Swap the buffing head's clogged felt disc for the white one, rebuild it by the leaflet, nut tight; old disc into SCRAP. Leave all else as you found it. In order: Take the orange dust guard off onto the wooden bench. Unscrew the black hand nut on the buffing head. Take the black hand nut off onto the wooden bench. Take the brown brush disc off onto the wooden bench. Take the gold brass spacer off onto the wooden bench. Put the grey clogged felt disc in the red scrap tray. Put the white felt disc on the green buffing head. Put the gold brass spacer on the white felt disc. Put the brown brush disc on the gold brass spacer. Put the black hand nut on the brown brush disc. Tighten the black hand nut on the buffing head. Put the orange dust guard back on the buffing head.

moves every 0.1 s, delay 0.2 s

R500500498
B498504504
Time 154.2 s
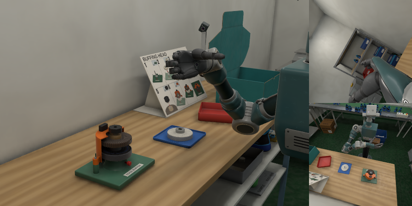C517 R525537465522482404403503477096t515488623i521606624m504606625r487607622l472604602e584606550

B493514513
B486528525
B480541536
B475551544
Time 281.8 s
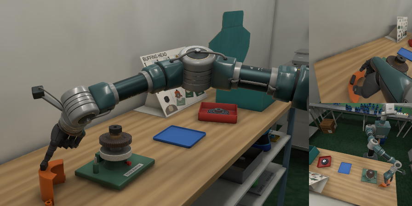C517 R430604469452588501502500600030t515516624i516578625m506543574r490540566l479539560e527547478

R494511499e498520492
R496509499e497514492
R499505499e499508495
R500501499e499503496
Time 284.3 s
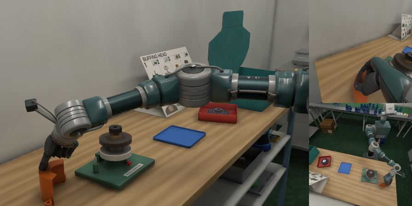C517 R425611469451587501501500600015t515525624i515566625m506543568r490540560l479540554e526556474

R502473500m500500497l500501498
R503466500m500501498r499501498e500488502
R505462503500501500500
R508460506500502500500
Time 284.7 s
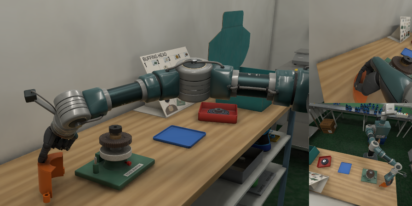C517 R425604470451587501501500600015t515525624i515566625m507544564r490541557l478541552e526553475

R514459512500505500500m500501499r500502499l500501499
R520459519500507500500
R525465529500510500500
R528474537500513500500
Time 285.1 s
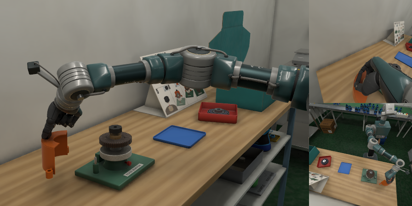C517 R429587473451587503506500600015t515525624i515566625m507545563r490543556l478542551e528545479

R528486543500516499500
R527495546500517499500
R526499547501517499500
R526500545501516500500
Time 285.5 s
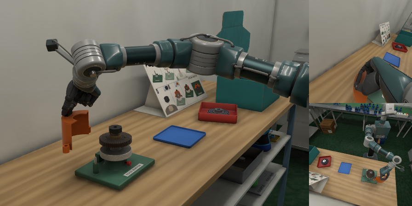C517 R441578490453587512525500597015t515525624i515566625m507545563r490543555l478542551e534538489

R524501539500515500500
R522503533500513500500
R520510520500509499500
R519517507500505499500
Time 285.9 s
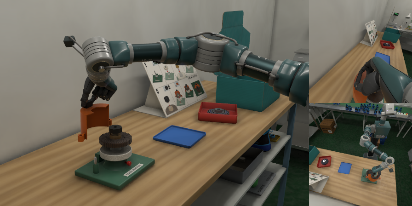C517 R451579508457587522546500589015t515525624i515566625m507545563r490543555l478542551e540538498

R517521497
R515521493500501500500
R512518492
R509513494
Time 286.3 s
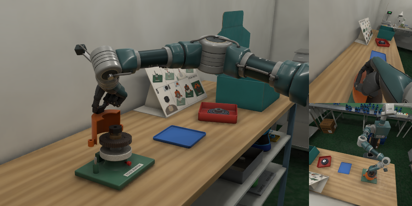C517 R459586511458587525551500586015t515525624i515566625m507545563r490543555l478542551e543541504

R505506496
hold
hold
Rt501522493
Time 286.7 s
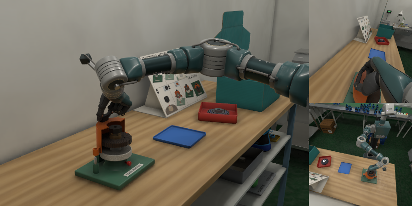C517 R461591509459587525552500586015t515525624i515566625m507545563r490543555l478542551e545544506

hold
R500500498
R500501497501499499500
R501502497
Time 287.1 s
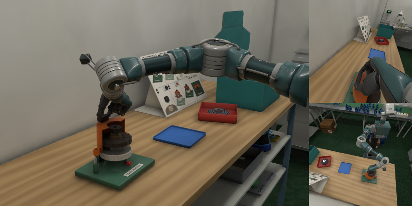C517 R461591509459588525552500586015t514526624i515567625m507545563r490543555l478542551e545544506

R501503498501499500500
R501505499
R501505499
R501505499
